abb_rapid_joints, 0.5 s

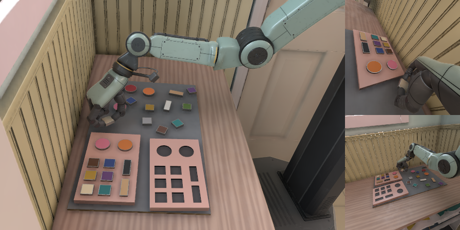R joints 9 34 61 25 -66 -42, 776 -17 35, 1 2 -100, 88 47 2, 13, tips 23 33 129, 23 78 131, 8 53 81, -13 48 73. Torso joints 631. Camera 782 713 706, -21 -73 -65, -98 20 9
MoveAbsJ [9.2,34.0,60.9,24.8,-65.6,-41.7], vmax, fine, tool0;
g_MoveTo 13.1;
Set_thumb [22.6,33.0,128.9];
Set_index [23.2,77.5,130.9];
Set_middle [7.9,52.7,81.2];
Set_ring [-13.2,48.4,73.0];
Set_torso [631.4];

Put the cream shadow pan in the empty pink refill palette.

MoveAbsJ [-2.6,21.4,83.1,12.5,-64.5,-10.3], vmax, fine, tool0;
g_MoveTo 0.0;
Set_thumb [22.6,35.9,127.7];
Set_index [23.6,73.0,129.3];
Set_middle [7.9,53.7,77.8];
Set_ring [-13.2,50.3,69.3];
